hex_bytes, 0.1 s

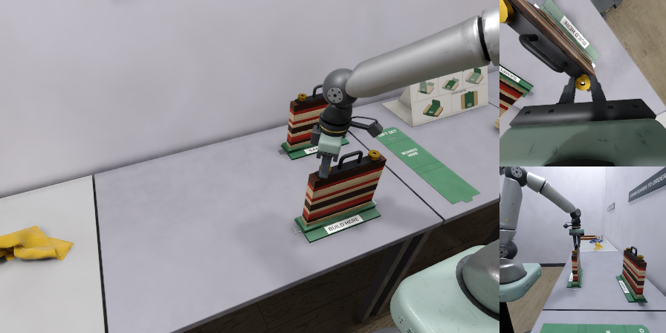R 184 554 595, 0 100 0, -31 0 -95, 27. Camera 777, 0 68 74, 100 1 0

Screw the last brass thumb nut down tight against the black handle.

8008008008027FEAACFFF
